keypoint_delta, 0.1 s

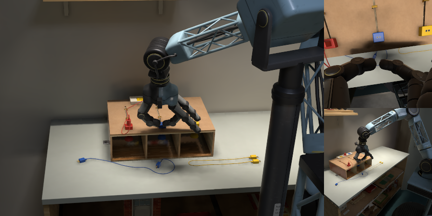R 19 839 1518, 5 98 19, 100 -4 -5, 5, tips 0 -16 157, 30 118 163, 0 12 159, -30 118 163. Base. Camera 985, 1 45 89, 100 -2 0

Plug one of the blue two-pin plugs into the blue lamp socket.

R485527455507497521527494508t500495501i500506495m500506501r500506494 B500500500
